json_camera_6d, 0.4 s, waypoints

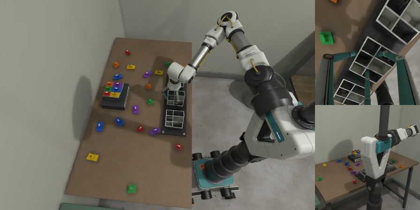R 106 -44 1225, 1 50 87, 100 7 -6, 58, tips 0 -42 199, 28 16 200, -28 16 199. Base. Camera 1946, 0 -50 -86
{"arm": {"position": [0.106, -0.044, 1.225], "rotation": [0.087, -0.864, 0.496, 0.996, 0.068, -0.056], "gripper": 0.058, "thumb": [0.000, -0.042, 0.199], "index": [0.028, 0.016, 0.200], "middle": [-0.028, 0.016, 0.199]}, "base": [0.000, 0.000, 0.000]}

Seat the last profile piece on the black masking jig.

{"arm": {"position": [0.103, -0.055, 1.202], "rotation": [0.086, -0.864, 0.497, 0.996, 0.066, -0.057], "gripper": 0.075, "thumb": [0.000, -0.050, 0.199], "index": [0.040, 0.022, 0.199], "middle": [-0.040, 0.022, 0.199]}, "base": [0.000, 0.000, 0.000]}
